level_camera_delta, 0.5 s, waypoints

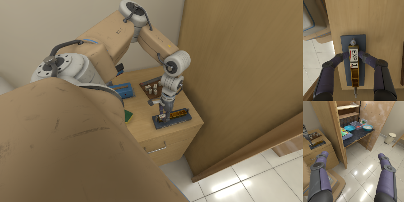R 375 146 -291, 39 44 81, 90 0 -44, 126, tips 0 -74 146, 0 74 147. L 58 531 342, -8 100 -3, -28 1 96, 19, tips 0 19 146, 0 -17 146. Base. Head 58 50. Camera 591, 0 76 64, 100 0 0

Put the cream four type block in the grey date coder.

R500500500500500500500 L503465508500478499501t500499500i500498501 B500500500 E500500
